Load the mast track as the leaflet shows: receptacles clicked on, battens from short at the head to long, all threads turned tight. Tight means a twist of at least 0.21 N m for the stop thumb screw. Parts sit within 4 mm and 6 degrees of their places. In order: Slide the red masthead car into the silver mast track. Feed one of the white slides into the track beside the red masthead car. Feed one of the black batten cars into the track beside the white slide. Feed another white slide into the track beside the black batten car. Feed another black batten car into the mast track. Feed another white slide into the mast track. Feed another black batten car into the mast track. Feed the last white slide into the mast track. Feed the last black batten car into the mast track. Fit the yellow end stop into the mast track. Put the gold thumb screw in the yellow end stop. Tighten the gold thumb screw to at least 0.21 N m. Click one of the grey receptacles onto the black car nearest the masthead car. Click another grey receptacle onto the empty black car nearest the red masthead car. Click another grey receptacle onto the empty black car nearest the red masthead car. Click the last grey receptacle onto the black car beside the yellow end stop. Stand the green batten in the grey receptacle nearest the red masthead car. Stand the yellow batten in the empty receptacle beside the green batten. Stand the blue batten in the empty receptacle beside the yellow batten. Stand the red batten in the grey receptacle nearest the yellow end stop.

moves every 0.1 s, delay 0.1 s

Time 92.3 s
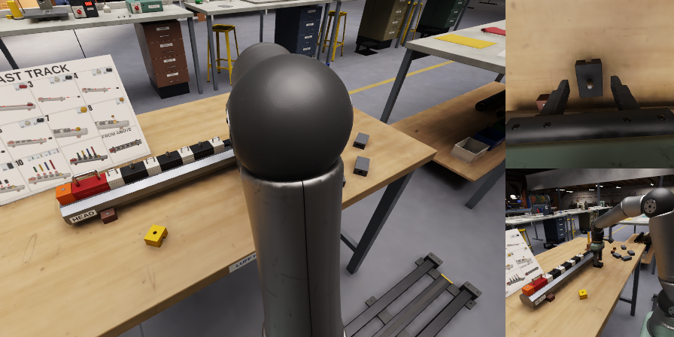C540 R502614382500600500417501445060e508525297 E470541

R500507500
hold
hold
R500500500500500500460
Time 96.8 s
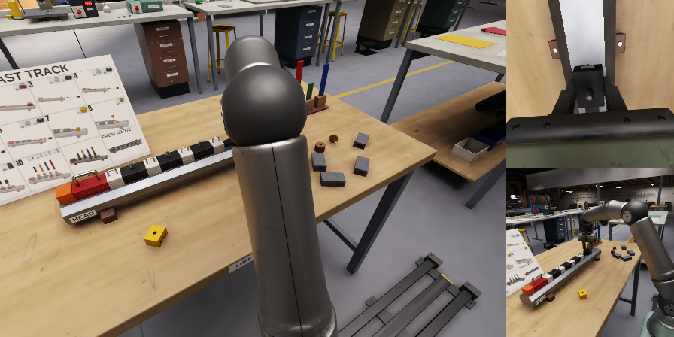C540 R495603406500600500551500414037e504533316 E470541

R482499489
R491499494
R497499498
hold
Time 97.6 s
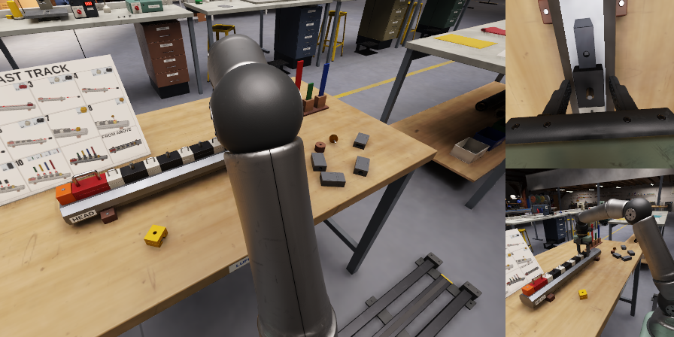C540 R486603400500600500551500414055e502531312 E470541

hold
R500496500
R499489501
R495478500500500500504
R488467498
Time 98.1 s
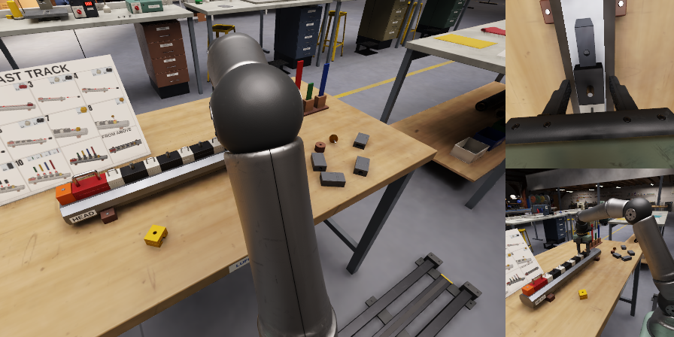C540 R485600400500600500551500414055e502531312 E470541

R479464489500501500500
R471469476500504500500
R467478464500508500500
R467490456500513500500
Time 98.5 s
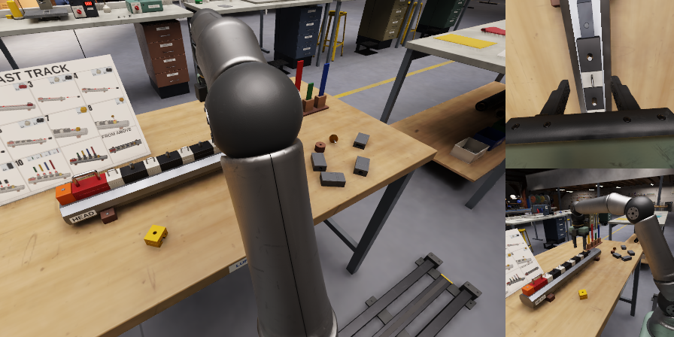C540 R477586395500600500548500412059e502530308 E470541

R468500451500516500500
R470505447500519500500
R472509446499520500500
R475512446499520500500
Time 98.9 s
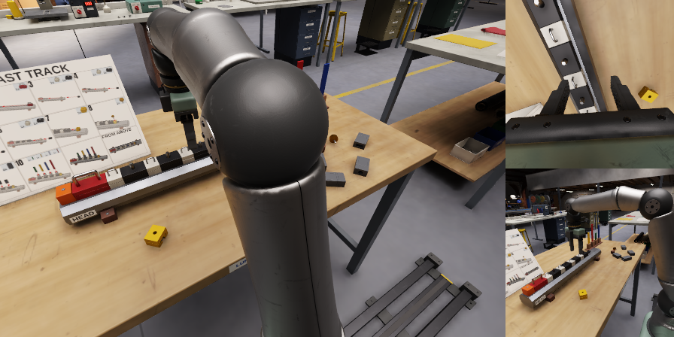C540 R463585374500600501526501404059e505525294 E470541

R477515446500520500500
R480518445500521500500
R483520446499520501500
R488522449499517501500
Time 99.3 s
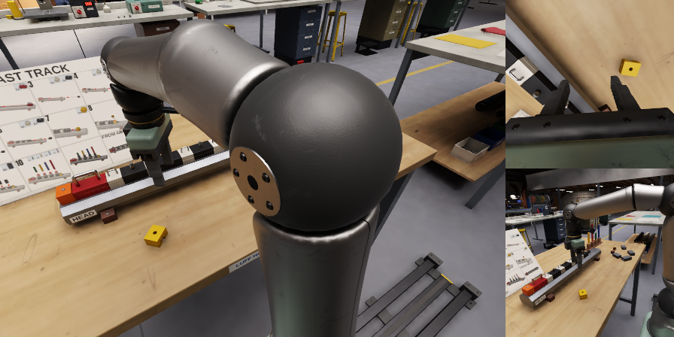C540 R451593347501600500492500400059e513521280 E470541

R494520458500512500500
R499515472500506500500
R501508485499503500500
R500503494499501500500
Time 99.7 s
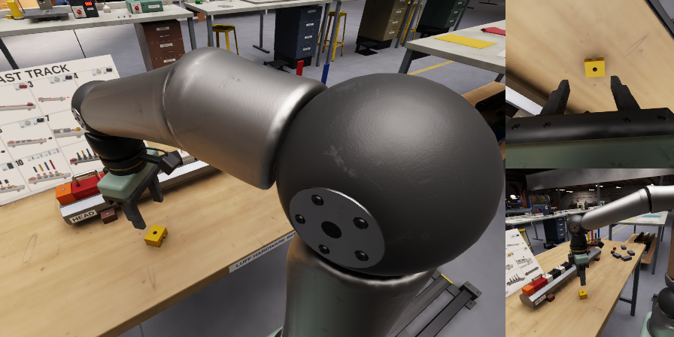C540 R449600331500600500477500403059e518521276 E470541

hold
R500500500
hold
R500503500
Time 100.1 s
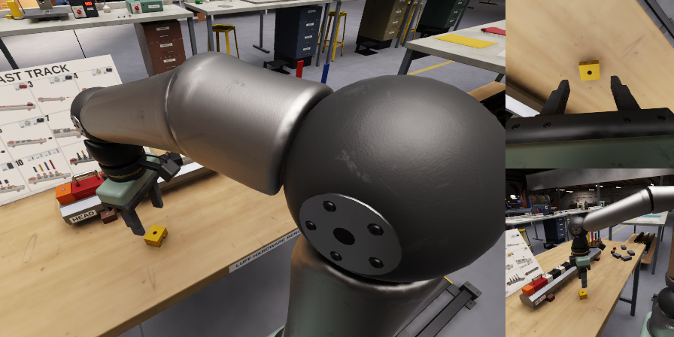C540 R449601330500600500476500403059e518521276 E470541

R500509500
R500519500500499500500
R500528500
R500530500
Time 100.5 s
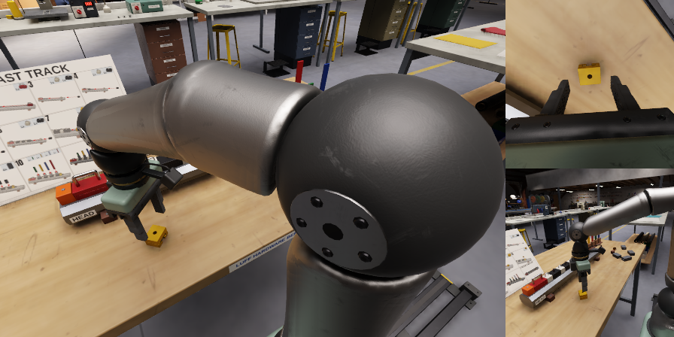C540 R449609330500600500477500403059e516521277 E470541

R500527500
R500519500
R500512500
R500505500
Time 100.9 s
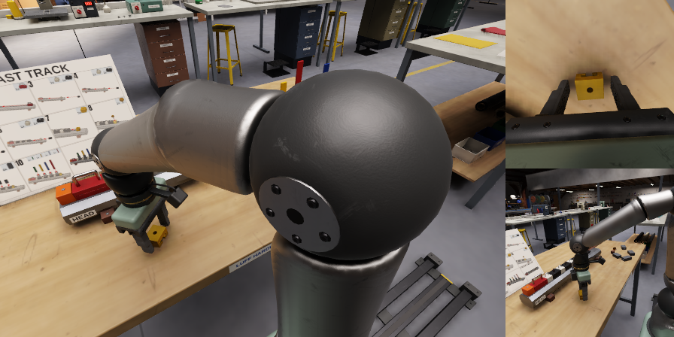C540 R449618330500600500477500403059e513521279 E470541

R500502500
hold
R500500500500500500460
R500500500500500500460
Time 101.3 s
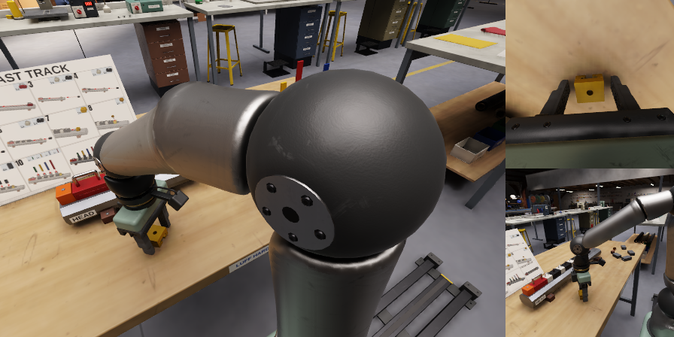C540 R449618330500600500477500403059e513521279 E470541

R500500500500500500460
R500500500500500500490
R500500500500500500490
R500500500500500500490
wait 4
R501495501500499500500
R503488504500498500500
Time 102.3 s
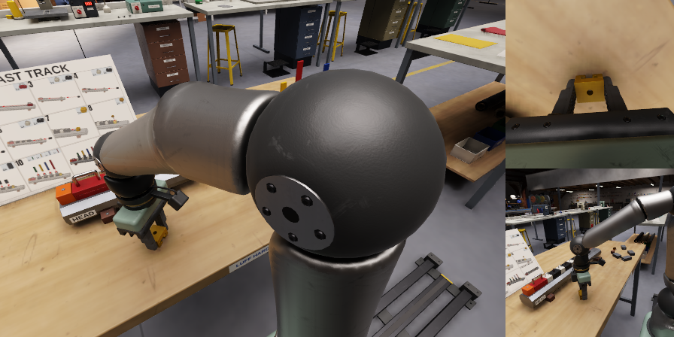C540 R449618330500600500477500403037e513521279 E470541

R510477513500495500500
R517469523500492500500
R523468533500490500500
R527470539500489500500
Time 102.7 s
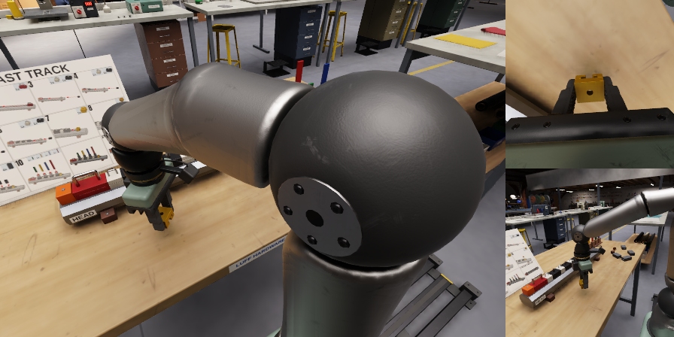C540 R455607338500600500487500401037e516521278 E470541

R531472544500488500500
R533474546500488500500
R533477546500489499500
R533479546501489499500
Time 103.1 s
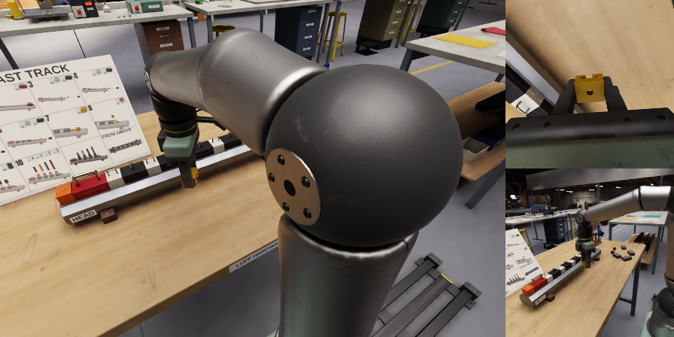C540 R468595357499600499504499400037e516521280 E470541

R534481547501488500500
R535483547500488500500
R534486547500489499500
R534489548501489499500
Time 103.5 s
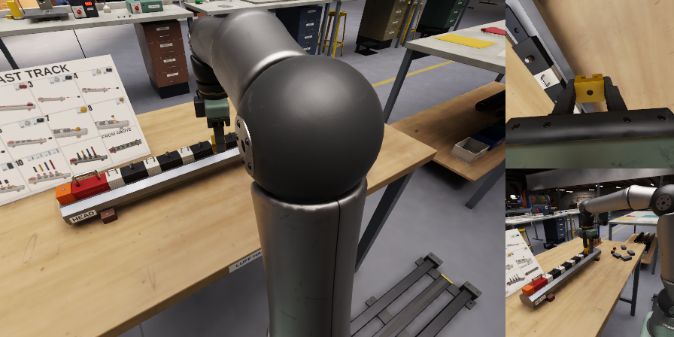C540 R484587378500600499522500402037e511523290 E470541

R535493549501488500500
R535498549500488500500
R534507548500488500500e492519544
R532516545501489500500
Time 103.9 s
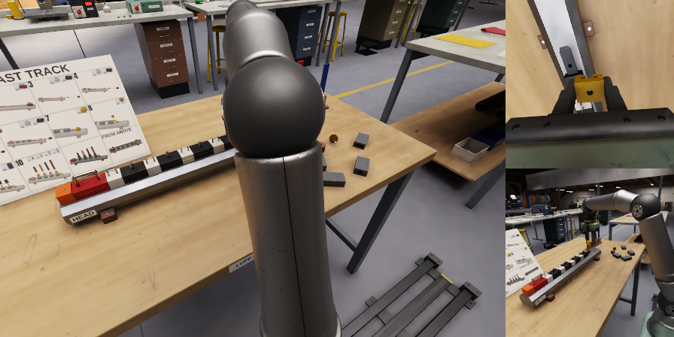C540 R499584399500600499539499408037e506528307 E470541

R527528538501491500500
R521536529500493500500
R512532517500496500500
R505522507
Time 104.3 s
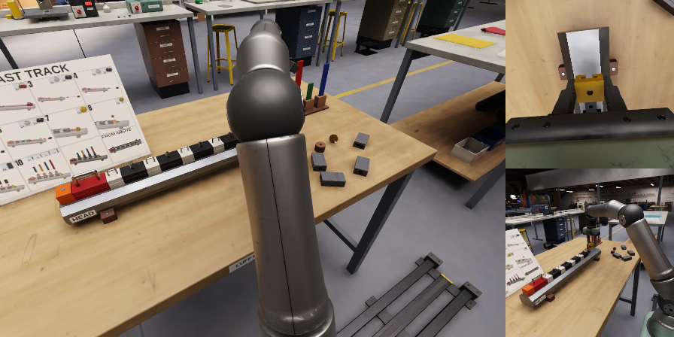C540 R510597414500600499550499414037e506537323 E470541

R501511502
hold
hold
hold
R498504499501499499500
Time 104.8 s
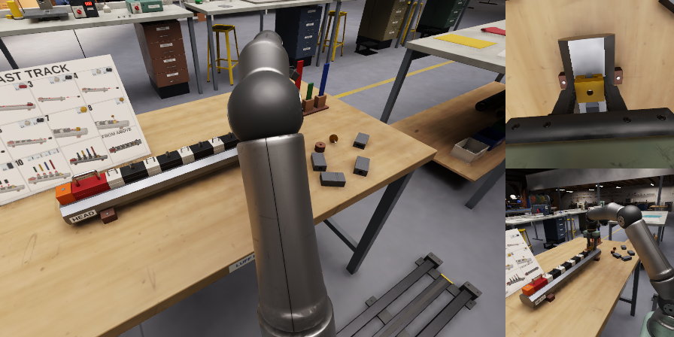C540 R511601415500600500551500414037e506538325 E470541

R495507497
R492505495
R489501493
R483500489
